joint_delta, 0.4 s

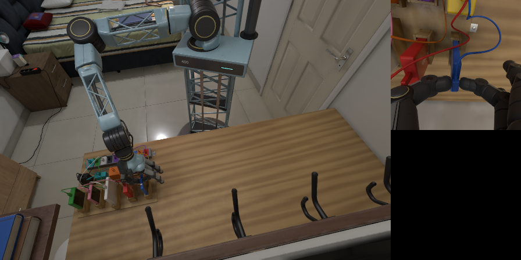R joints 65 88 64 109 83 -50 102, 687 -126 160, 20 18 -96, -54 84 5, 10, tips 0 -18 158, 30 94 177, 0 15 160, -30 93 177. Torso joints 727. Camera 904 253 1016, -54 -21 -81, -31 95 -4

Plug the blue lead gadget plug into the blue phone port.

R501494504504505498501498t500500500i500500500m500498499r500500500
